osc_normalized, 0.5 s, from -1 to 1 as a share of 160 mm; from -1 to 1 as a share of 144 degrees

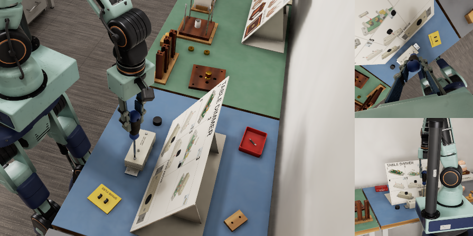R 389 34 1075, -1 0 -100, -28 -96 0, 31. Base. Camera 710 -442 1750, -25 61 -76, 89 46 7

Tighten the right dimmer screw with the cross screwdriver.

[0.004, -0.008, 0.000, 0.002, 0.002, 0.391, 1.00, 0.000, 0.000, 0.000]
